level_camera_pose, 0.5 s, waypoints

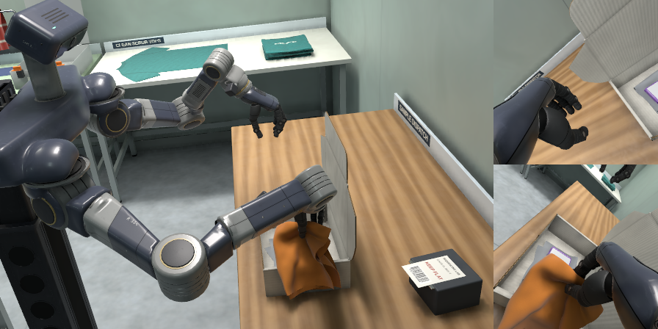R 59 704 978, -1 99 10, -4 -10 99, 0, tips 17 35 125, 21 51 126, 8 50 126, -13 47 121, -28 49 110. L 0 590 1293, 0 100 0, -100 0 -4, 30, tips 15 -24 125, 21 -69 126, 4 -69 126, -13 -70 122, -27 -72 109. Base. Camera 860, -5 47 88, 99 10 0
R515676494499599510496490599000t500500500i500500500m500500500r500500500l500500500 L500647573500600500400500496030t500500500i500500500m500500500r500500500l500500500 B500500500

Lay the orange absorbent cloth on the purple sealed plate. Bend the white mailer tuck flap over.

R513695523501599489495511599000t503537482i497477489m497489494 L500647573500600500400500495030
